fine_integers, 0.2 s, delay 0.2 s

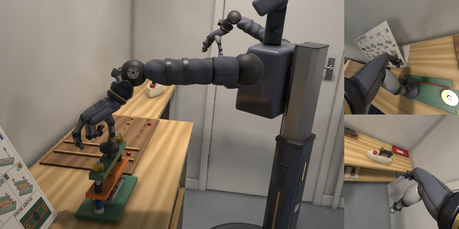R 538 -330 277, 0 1 -100, 100 1 0, 96, tips 15 -12 123, 21 106 124, 4 106 125, -13 107 122, -28 104 102. L 166 792 192, 2 -2 -100, -41 -91 1, 66, tips 14 -5 123, 24 -87 125, 6 -87 125, -10 -40 66, -22 -39 60. Base. Camera -587 1397 621, 59 -74 -33, -77 -64 6
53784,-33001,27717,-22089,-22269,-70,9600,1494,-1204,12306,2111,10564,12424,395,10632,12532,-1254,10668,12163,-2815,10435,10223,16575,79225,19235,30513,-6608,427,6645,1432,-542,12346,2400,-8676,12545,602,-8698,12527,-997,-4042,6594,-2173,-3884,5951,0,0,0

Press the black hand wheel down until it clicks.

53895,-32471,27902,-22112,-22290,2,9600,1492,-1200,12307,2112,10562,12425,393,10631,12533,-1256,10666,12164,-2816,10434,10224,16624,79640,18172,30753,-6679,328,5145,1616,-1106,12549,2395,-8682,12542,600,-8689,12530,-1001,-4063,6587,-2136,-3891,5909,3,0,-1
